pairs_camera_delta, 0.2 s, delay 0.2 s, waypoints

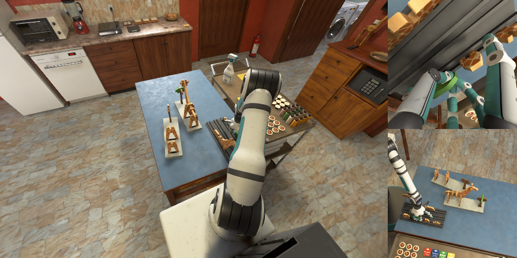R 292 21 1096, 11 51 85, 93 -36 10, 8, tips 0 -11 146, 91 -30 144, 6 11 146, -7 11 145, -93 -30 144. Base. Camera 930, 0 -63 -78

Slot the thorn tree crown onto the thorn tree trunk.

position x=-4 y=-6 z=-5 grip=+9 thumb thumb_x=+0 thumb_y=+30 thumb_z=-25 index index_x=-2 index_y=+1 index_z=+1 middle middle_x=-12 middle_y=-26 middle_z=-21 ring ring_x=+13 ring_y=-23 ring_z=-18 little little_x=+1 little_y=+0 little_z=+0 | base forward=+0 left=+0 turn_left=+0.0
